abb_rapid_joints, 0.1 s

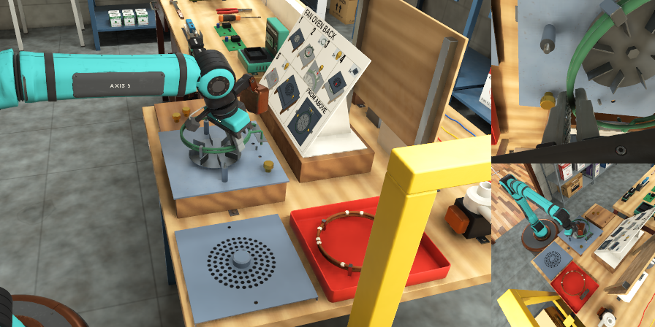R joints 23 0 97 8 64 -24, 691 -234 999, 34 -1 -94, 2 100 0, 8. Camera 26 -944 1649, 57 58 -59, 73 -68 3
MoveAbsJ [22.6,0.4,96.7,7.7,64.5,-23.8], vmax, fine, tool0;
g_MoveTo 7.8;

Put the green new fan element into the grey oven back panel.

MoveAbsJ [23.0,0.4,99.2,8.2,62.1,-24.5], vmax, fine, tool0;
g_MoveTo 0.0;
